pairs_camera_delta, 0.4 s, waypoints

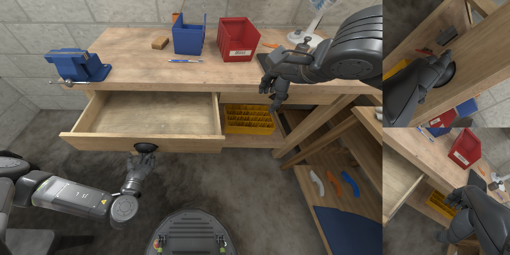R 227 -85 419, 0 59 81, 1 -81 59, 65, tips 15 7 124, 21 87 125, 4 87 125, -12 87 122, -28 89 109. L -194 68 531, 0 -96 26, 0 -26 -96, 0, tips 64 -96 79, 24 -83 107, 5 -85 111, -13 -81 107, -22 -32 73. Base. Head 0 46. Camera 1272, 0 -59 -81

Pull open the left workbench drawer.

R: position x=+0 y=+0 z=-1 rotation rx=+0.1 ry=+0.0 rz=+0.0 grip=+1 thumb thumb_x=+0 thumb_y=+0 thumb_z=+0 index index_x=+0 index_y=+0 index_z=+0 middle middle_x=+0 middle_y=+0 middle_z=+0 ring ring_x=-1 ring_y=+0 ring_z=+0 little little_x=+0 little_y=+0 little_z=+0 | L: position x=+2 y=+20 z=-9 rotation rx=-2.6 ry=+0.6 rz=+0.1 thumb thumb_x=+0 thumb_y=+0 thumb_z=+0 index index_x=-1 index_y=+3 index_z=-2 middle middle_x=+0 middle_y=+1 middle_z=+1 ring ring_x=+0 ring_y=+3 ring_z=-1 little little_x=+0 little_y=+0 little_z=+0 | base forward=+0 left=+0 turn_left=+0.0 | head pan=-0.2 tilt=+0.0
